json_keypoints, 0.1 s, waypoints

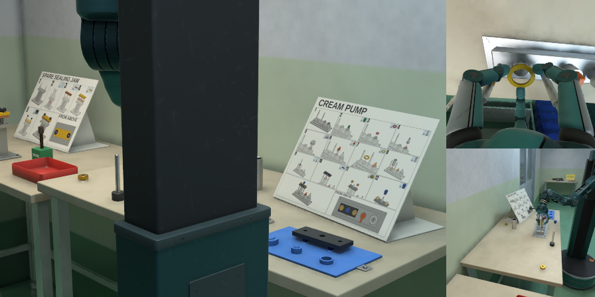R 428 -447 941, 0 0 -100, -91 40 0, 47, tips 0 -30 152, 28 16 152, -28 16 152. Base. Camera -934 682 1397, 72 -66 -22, -67 -74 0
{"arm": {"points": [427.5, -446.6, 1061.3, 458.1, -460.3, 941.3, 397.0, -433.2, 941.3], "thumb": [0.0, -30.4, 152.3], "index": [28.2, 16.3, 152.3], "middle": [-27.9, 16.1, 152.4]}, "base": [0.0, 0.0, 0.000]}

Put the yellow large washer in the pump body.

{"arm": {"points": [428.0, -446.2, 1039.5, 452.6, -457.3, 919.7, 404.8, -435.3, 919.4], "thumb": [0.0, -24.4, 150.6], "index": [19.9, 11.7, 149.8], "middle": [-19.5, 11.5, 149.9]}}
